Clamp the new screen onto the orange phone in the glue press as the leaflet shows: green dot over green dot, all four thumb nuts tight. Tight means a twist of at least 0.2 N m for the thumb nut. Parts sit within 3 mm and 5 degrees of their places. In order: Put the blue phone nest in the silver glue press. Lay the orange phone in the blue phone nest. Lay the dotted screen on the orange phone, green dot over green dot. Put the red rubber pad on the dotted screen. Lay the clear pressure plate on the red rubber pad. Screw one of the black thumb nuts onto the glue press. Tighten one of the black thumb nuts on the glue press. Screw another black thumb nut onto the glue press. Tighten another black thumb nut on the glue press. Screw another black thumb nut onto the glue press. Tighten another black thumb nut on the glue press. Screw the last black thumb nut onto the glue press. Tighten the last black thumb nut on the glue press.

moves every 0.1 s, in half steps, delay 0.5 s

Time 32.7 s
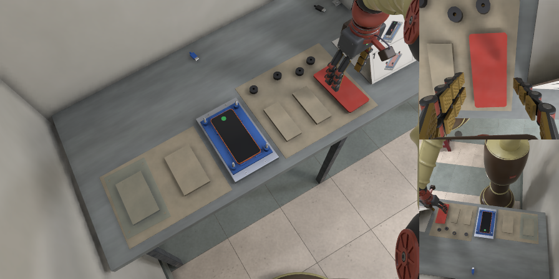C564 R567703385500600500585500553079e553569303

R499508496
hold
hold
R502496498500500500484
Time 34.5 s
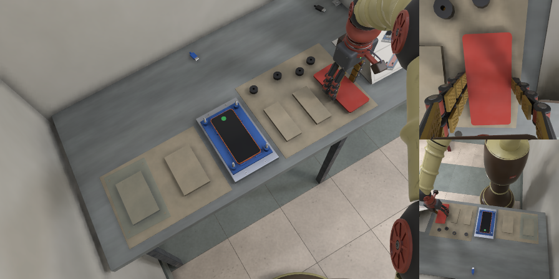C564 R567716386500600500585500553071e554578307

R470476484
R480494488
hold
hold
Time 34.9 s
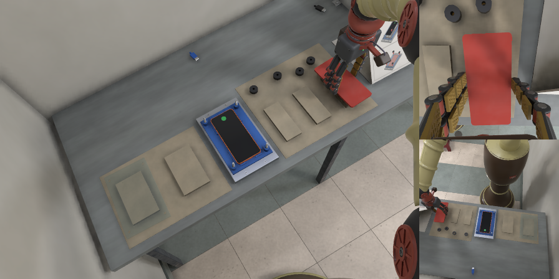C564 R566706385500600501585500553071e553572304

hold
R499494496
hold
R497494496
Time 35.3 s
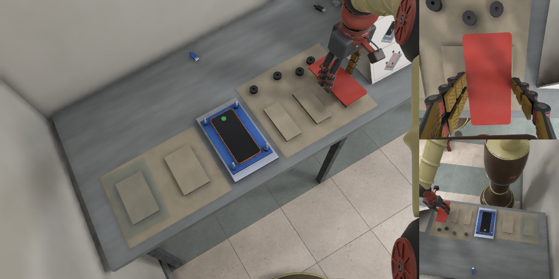C564 R561702383500600500585500552071e550566301

hold
hold
R499496496
hold
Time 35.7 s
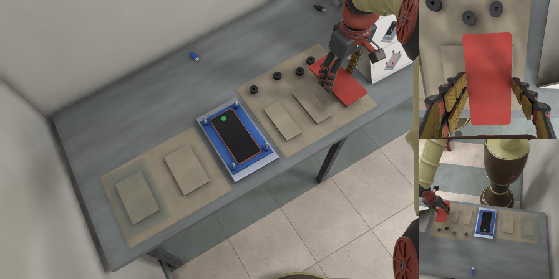C564 R561701383500600500585500552071e550566301

hold
R482496488
R461496479
R435496466
R420494460500502500500
R412494457
